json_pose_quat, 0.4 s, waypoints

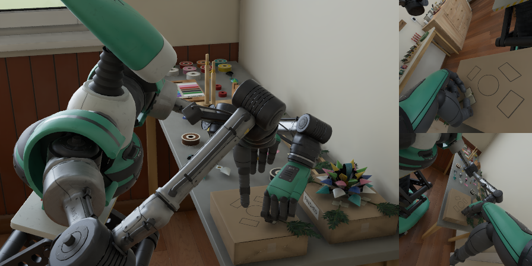R 406 -236 270, 0 0 -100, -2 100 0, 96, tips 15 -12 123, 21 106 124, 4 106 125, -13 107 122, -28 104 102. L 475 -28 62, 0 0 -100, 56 83 0, 5, tips 18 -32 106, 18 -61 108, 6 -43 74, -10 -40 66, -21 -39 60. Base. Camera 425 -1121 774, -11 90 -42, 99 12 0
{"right": {"position": [0.406, -0.236, 0.270], "rotation": [0.001, -0.008, 1.000, 0.002], "gripper": 0.096, "thumb": [0.015, -0.012, 0.123], "index": [0.021, 0.106, 0.124], "middle": [0.004, 0.106, 0.125], "ring": [-0.013, 0.107, 0.122], "little": [-0.028, 0.104, 0.102]}, "left": {"position": [0.475, -0.028, 0.062], "rotation": [0.001, -0.294, -0.956, 0.000], "gripper": 0.005, "thumb": [0.018, -0.032, 0.106], "index": [0.018, -0.061, 0.108], "middle": [0.006, -0.043, 0.074], "ring": [-0.010, -0.040, 0.066], "little": [-0.021, -0.039, 0.060]}, "base": [0.000, 0.000, 0.000]}

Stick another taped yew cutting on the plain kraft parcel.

{"left": {"position": [0.473, -0.026, 0.056], "rotation": [0.002, -0.294, -0.956, 0.000]}}
